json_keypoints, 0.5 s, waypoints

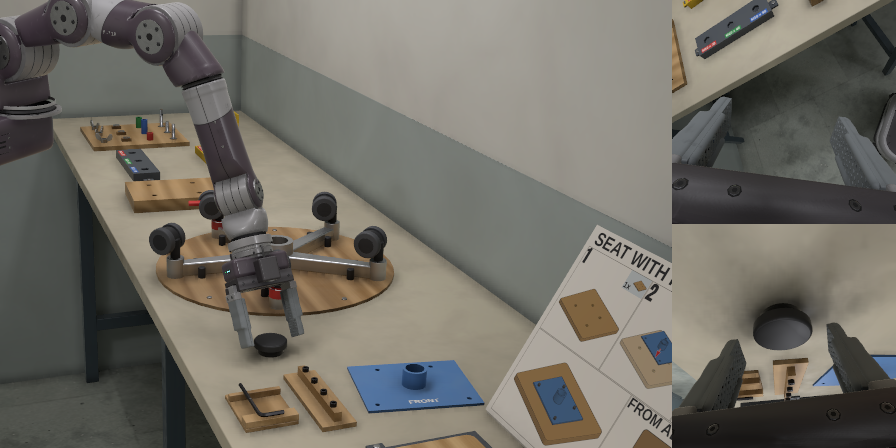R -31 -720 893, -28 -41 -87, 83 -56 0, 78. L 437 246 1070, 46 -50 -73, -88 -22 -41, 94. Base. Camera -1292 -1335 1549, 88 36 -32, 39 -92 4
{"right": {"points": [2.5, -670.6, 997.4, -71.1, -693.0, 893.2, 10.0, -747.6, 893.5]}, "left": {"points": [380.8, 305.8, 1158.0, 386.2, 233.5, 1046.7, 487.0, 258.6, 1093.6]}, "base": [0.0, 0.0, 0.000]}

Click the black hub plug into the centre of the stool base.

{"right": {"points": [2.3, -670.5, 997.5, -55.6, -703.5, 893.2, -5.5, -737.1, 893.5]}, "left": {"points": [381.1, 306.2, 1158.3, 386.5, 233.8, 1047.1, 487.3, 259.0, 1094.0]}, "base": [-0.3, 0.2, 0.000]}
